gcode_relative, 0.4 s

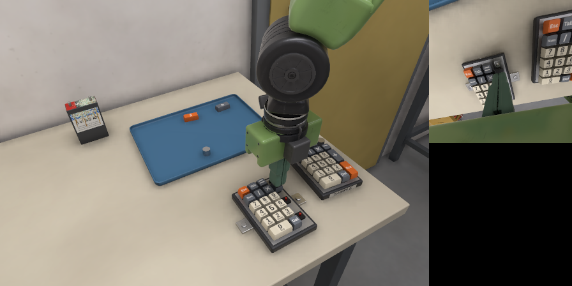R 671 52 34, 0 0 -100, -73 -69 0, 0. Base. Camera 655 434 452, 24 -72 -65, -96 -28 -5

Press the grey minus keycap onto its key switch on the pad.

G91 G1 X0.0 Y0.0 Z-4.4
